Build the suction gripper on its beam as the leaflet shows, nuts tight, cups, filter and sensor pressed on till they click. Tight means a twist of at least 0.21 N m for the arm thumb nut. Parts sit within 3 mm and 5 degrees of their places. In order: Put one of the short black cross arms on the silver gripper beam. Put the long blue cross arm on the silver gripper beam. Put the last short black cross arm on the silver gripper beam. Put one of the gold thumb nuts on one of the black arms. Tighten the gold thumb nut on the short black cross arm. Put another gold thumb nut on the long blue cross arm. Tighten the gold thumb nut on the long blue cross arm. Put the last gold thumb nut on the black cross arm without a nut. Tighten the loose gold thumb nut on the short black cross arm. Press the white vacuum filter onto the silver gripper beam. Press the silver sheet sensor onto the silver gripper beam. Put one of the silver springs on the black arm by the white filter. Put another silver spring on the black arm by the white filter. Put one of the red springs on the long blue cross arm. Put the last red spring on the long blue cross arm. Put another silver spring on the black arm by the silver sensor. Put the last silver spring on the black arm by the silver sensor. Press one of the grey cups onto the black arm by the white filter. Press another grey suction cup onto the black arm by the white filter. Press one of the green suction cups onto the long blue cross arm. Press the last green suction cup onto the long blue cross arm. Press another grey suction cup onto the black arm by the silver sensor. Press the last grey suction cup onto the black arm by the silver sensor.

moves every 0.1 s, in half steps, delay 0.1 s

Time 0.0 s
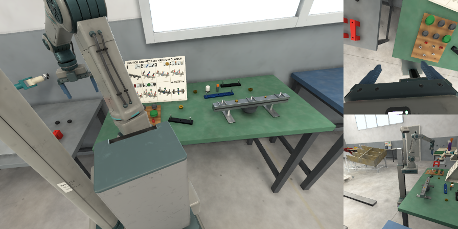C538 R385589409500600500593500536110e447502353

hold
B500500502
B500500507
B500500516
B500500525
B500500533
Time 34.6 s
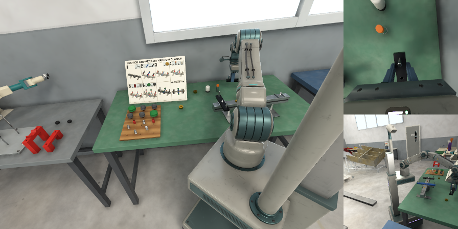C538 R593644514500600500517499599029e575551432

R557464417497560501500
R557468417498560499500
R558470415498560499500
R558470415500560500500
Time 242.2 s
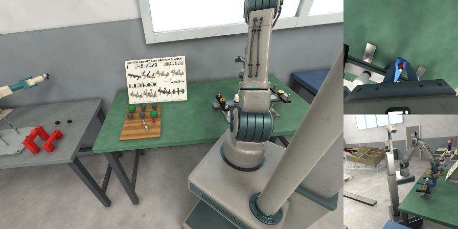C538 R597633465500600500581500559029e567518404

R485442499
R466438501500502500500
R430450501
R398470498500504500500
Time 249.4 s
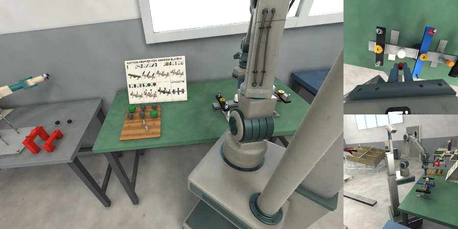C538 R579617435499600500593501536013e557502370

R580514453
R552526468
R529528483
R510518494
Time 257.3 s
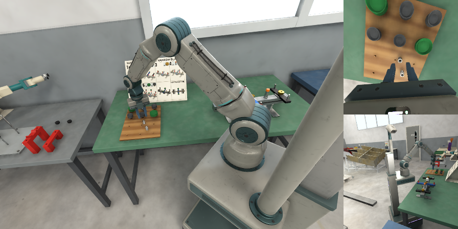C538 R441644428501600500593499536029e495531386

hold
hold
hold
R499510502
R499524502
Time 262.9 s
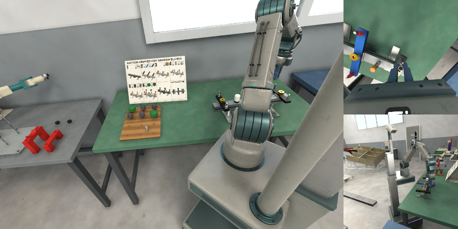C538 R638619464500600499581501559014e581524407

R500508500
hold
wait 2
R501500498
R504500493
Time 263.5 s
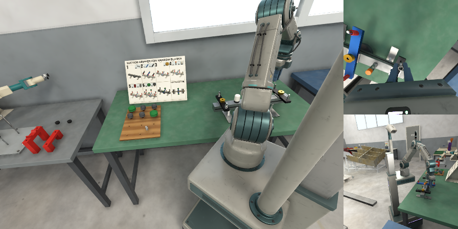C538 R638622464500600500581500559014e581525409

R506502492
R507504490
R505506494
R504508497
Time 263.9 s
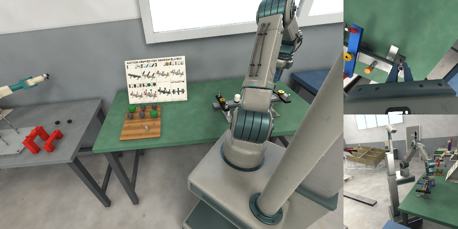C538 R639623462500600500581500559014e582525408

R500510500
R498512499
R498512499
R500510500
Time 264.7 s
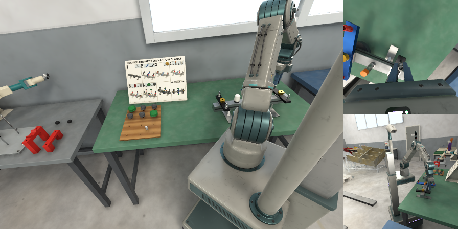C538 R640627462500600500581500559014e583526409

R500512500
R500510500
R500510500
R500510500
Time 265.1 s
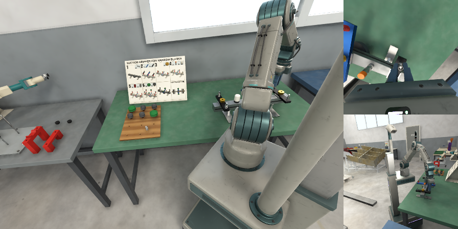C538 R640630462500600500581500559014e584527410

R500512500
R500512500
R500512500
R500510500
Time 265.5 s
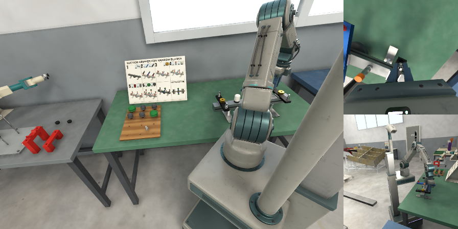C538 R640632462500600500581500559014e584528411

R500510500
R500500500
hold
hold
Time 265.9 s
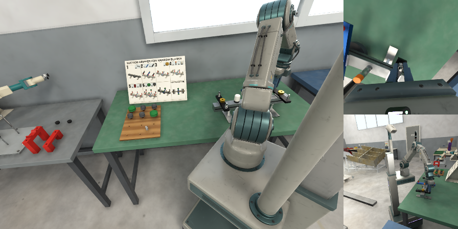C538 R640633462500600500581500559014e584529411

hold
hold
hold
R500500500500500500515
hold
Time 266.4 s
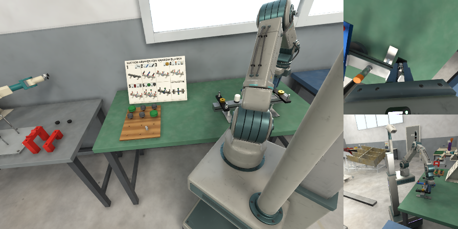C538 R640633462500600500581500559014e584529411

hold
hold
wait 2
R500480500
R496460498
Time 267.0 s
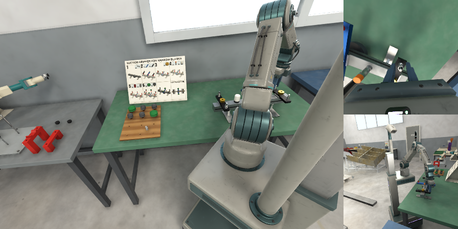C538 R640633462500600499581500559029e584529411

R485442495
R469434491
R436444486
R404462477
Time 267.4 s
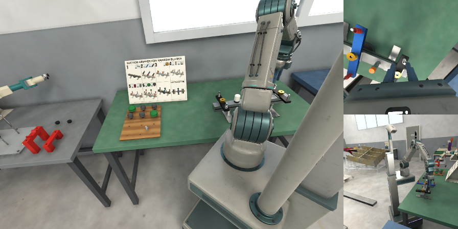C538 R635620461500600500581500559029e580523406

R385480471
R379492469
R377502470
R378506470
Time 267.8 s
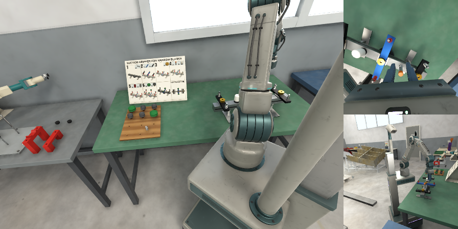C538 R610617455501600500581500559029e567513395

R378510470
R378510470
R377510470
R378510470
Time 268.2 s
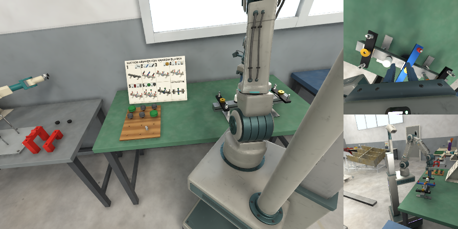C538 R584619448501600500581500559029e558507385

R378510470501500503500
R378510470
R378510470
R377510470
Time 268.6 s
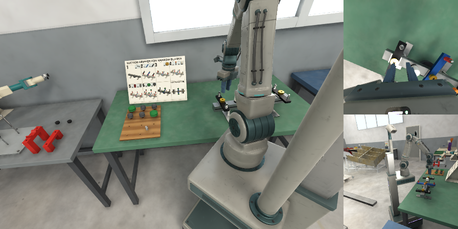C538 R561621443500600500581500559029e552504377

R378510470
R378510470
R378510470
R377512470
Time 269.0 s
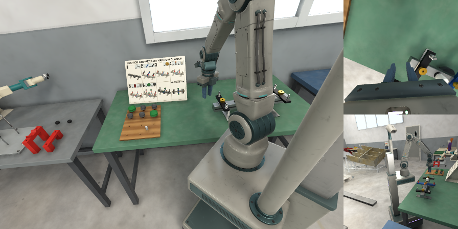C538 R531623436500600500581500559029e546503374

R378510470
R378510470
R378510470
R377510470
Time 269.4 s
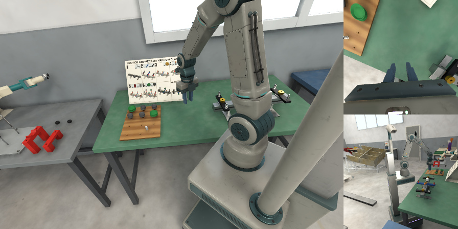C538 R505626429500600500581500559029e537505374

R377512470
R378514470
R381518470
R381522470
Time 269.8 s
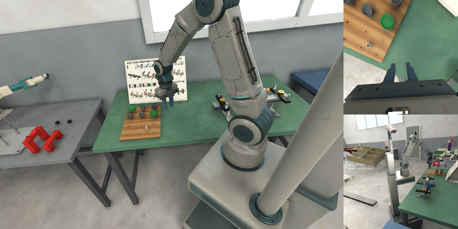C538 R481628424500600500581500559029e525509377

R383530470
R388540473
R410550479
R434554485
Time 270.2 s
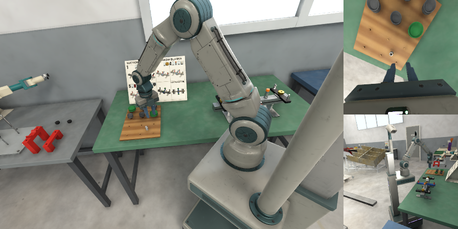C538 R454636417501600500581500559029e509517379

R463548493
R484538496
R496520500
R500506500
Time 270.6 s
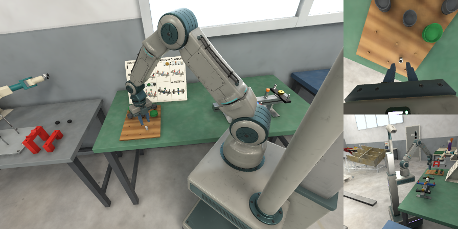C538 R447645415500600500581500559029e500524381

hold
hold
hold
R500512500
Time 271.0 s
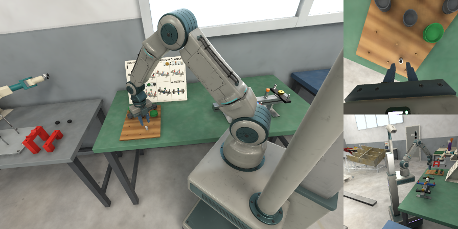C538 R446646415500600500581500559029e499525381

R502524501
R502534501
R500538500
R500536500
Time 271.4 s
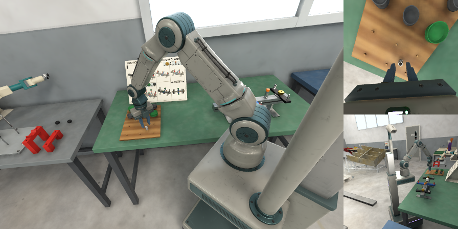C538 R447651415500600500581500559029e497527383

R500528500
hold
R500504500
hold
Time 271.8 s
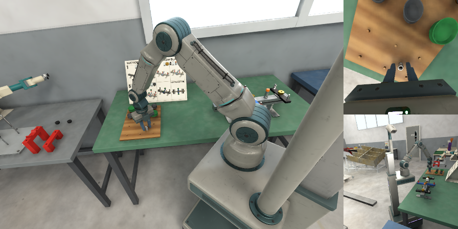C538 R447656415500600500581500559029e495530384

hold
R500498500500500500471
hold
hold
hold
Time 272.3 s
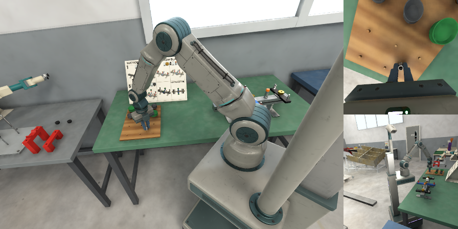C538 R447656415500600500581500559014e495530384

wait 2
R502482501
R504458502
R518432509
R535418520
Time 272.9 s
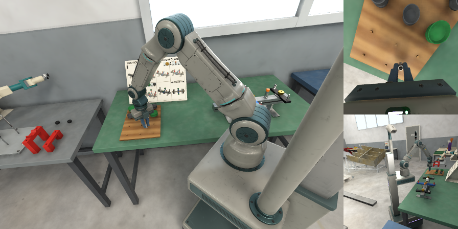C538 R447650415500600500581500559013e497528383

R561418535
R585428545
R600444550
R606454551
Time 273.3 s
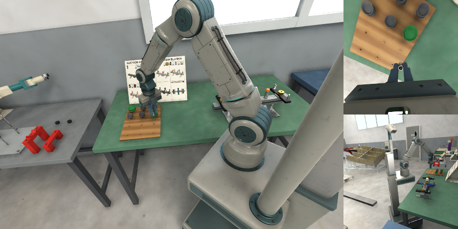C538 R462633423499600500581500559013e511517381

R611464551
R614470548
R616474545
R617478543
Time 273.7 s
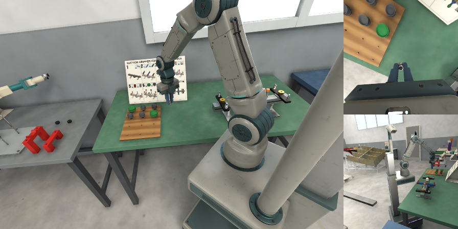C538 R486626434499600500581501559013e525510381

R619482539
R622484534
R623484530
R624484529
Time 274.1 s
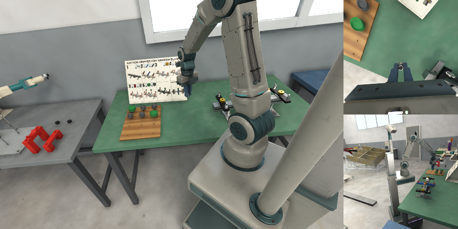C538 R512622442499600500581501559013e537507380

R624486524
R624486520
R626484516
R626484512
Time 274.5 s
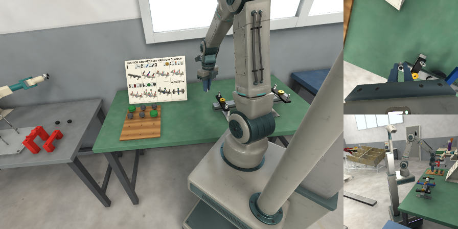C538 R539619447499600500581501559013e546505378

R625486509
R627486505
R628486499
R626486494
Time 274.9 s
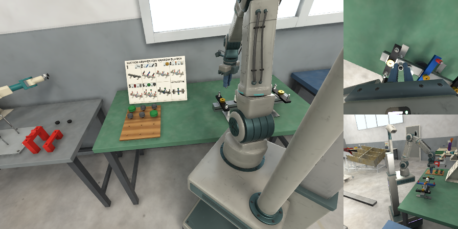C538 R566615448499600500581501559013e553504378

R625486491
R624484488499500497500
R626486485
R626488480
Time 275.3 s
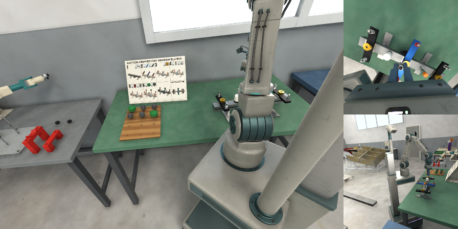C538 R590613446499600500581500559013e559505380

R625492478
R623498472
R623506470
R616516469
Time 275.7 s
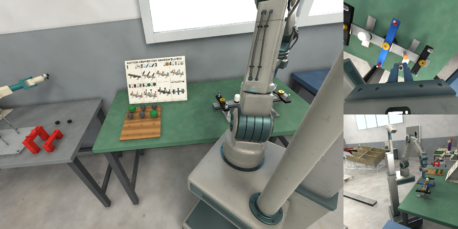C538 R620611440500600500581500559013e567507384

R597530472
R574542477
R546542485
R521536495
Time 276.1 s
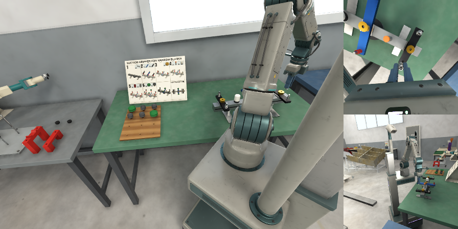C538 R640618435500600500581501559013e578512391

R505520498
hold
hold
hold
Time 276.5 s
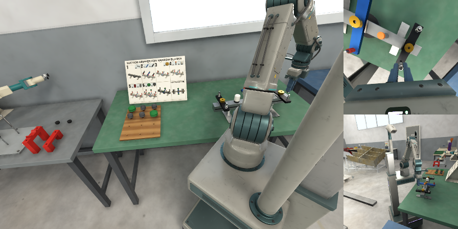C538 R641622434500600500581500559013e581514393

hold
R501500498
R503502495
R504504491
R506504492
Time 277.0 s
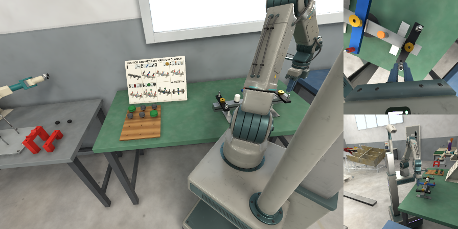C538 R642622434500600500581500559013e581514393

R506506492
R503508495
R501510498
R500510500
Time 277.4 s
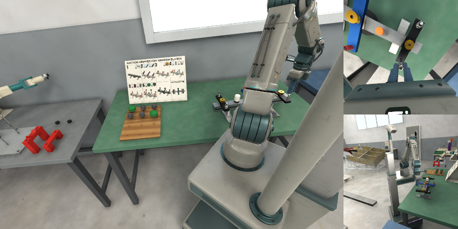C538 R643624432500600500581500559013e582514393

R500512500
R500512500
R500512500
R500510500
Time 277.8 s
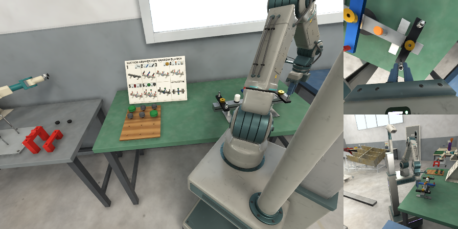C538 R643626432500600500581500559013e583515394

R500510500
R500510500
R500512500
R500512500
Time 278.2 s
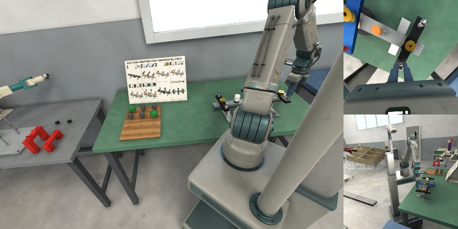C538 R643628432500600500581500559013e583516395

R500510500
R500510500
R500512500
R500512500
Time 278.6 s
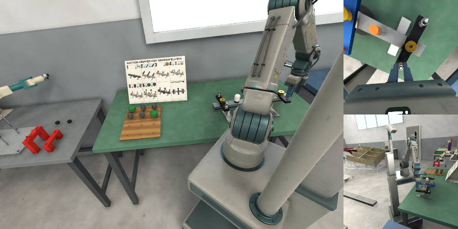C538 R643631432500600500581500559013e584517396

R500512500
R498512499
R498510499
R500500500
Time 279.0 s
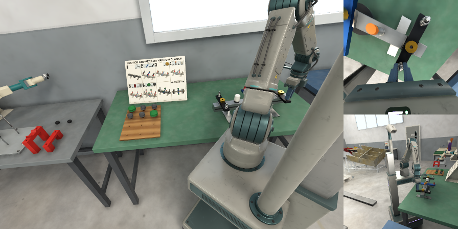C538 R643633432500600500581500559013e585518397

hold
hold
hold
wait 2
R498500499500500500537
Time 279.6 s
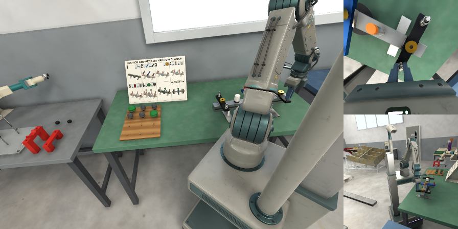C538 R643633432500600500581500559013e585518396

hold
hold
hold
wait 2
R500480500
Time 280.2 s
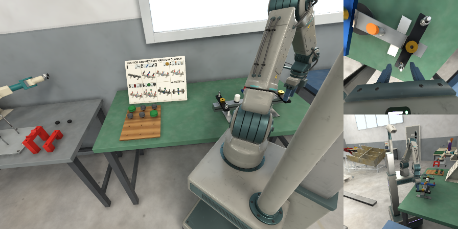C538 R643633432500600500581500559050e585518396

R497458501
R486434502
R469422504
R435428510
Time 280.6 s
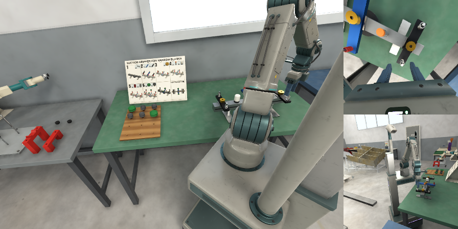C538 R641623432500600500581500559050e582514393

R403446516
R383468520
R374484520
R373498521
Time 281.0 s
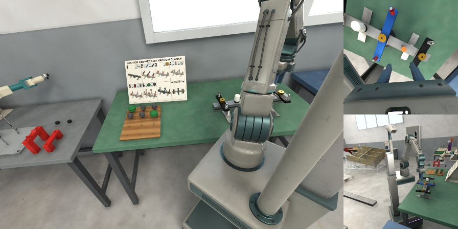C538 R619612436500600500581500559050e569507383

R373506521
R373510521
R373514521
R374518520
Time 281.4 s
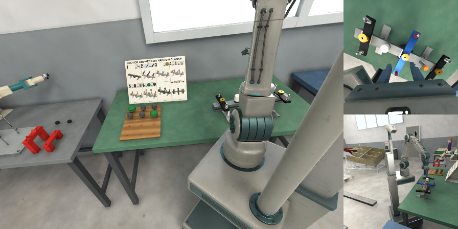C538 R595613440501600500581500559050e560504377

R374520520
R375520522
R375520522
R373520521
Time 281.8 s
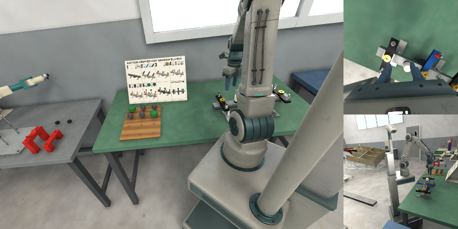C538 R564618445501600500581500559050e554504377

R374520520
R374520520
R376522521
R373520521
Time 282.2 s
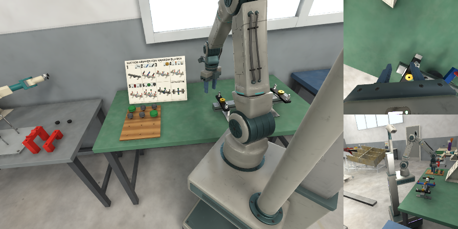C538 R537622450501600500581500559050e546506382

R373520521
R374520520
R376520521
R376520521
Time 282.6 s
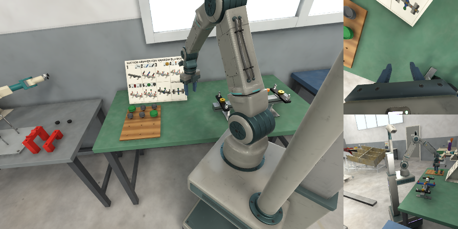C538 R510627454501600499581500559050e534511390

R376520521
R374520520
R374522520
R376524521
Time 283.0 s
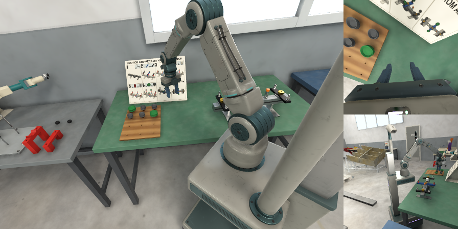C538 R483631459501600499581500559050e521520396

R380526521
R397534518
R418540513
R449538508
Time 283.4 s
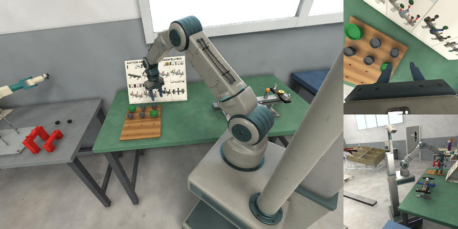C538 R459638463501600499581500559050e506533402

R475534505
R491520504
hold
R500498500502500501500
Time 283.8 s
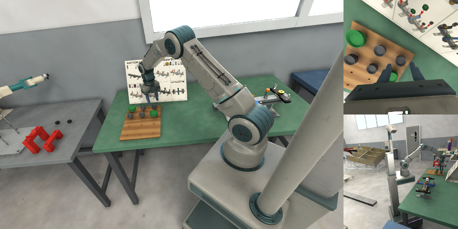C538 R453644464501600500581500559050e501540405

hold
hold
hold
R501512498
